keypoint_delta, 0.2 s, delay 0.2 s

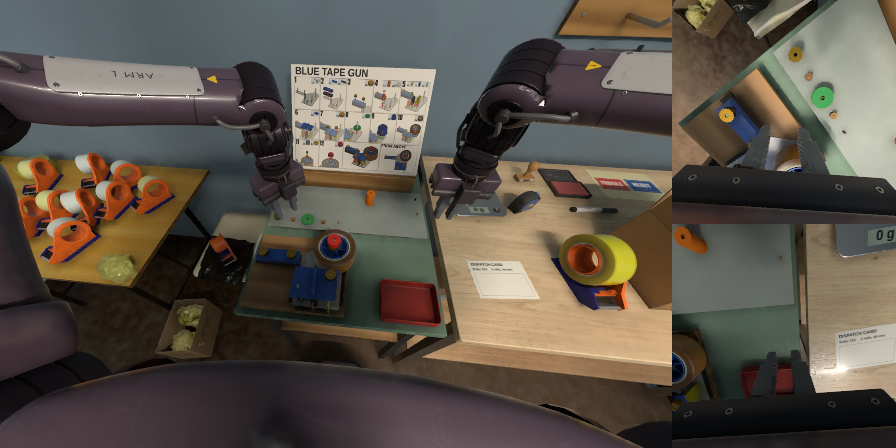R 247 395 331, 0 100 0, 100 0 -10, 16. L -127 431 372, 0 100 0, 73 0 69, 33. Base. Head 6 53. Camera 1437, 0 80 60, 100 0 0

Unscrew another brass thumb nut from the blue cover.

R500500500 L561500418516500464488500535 B500500500 E501500
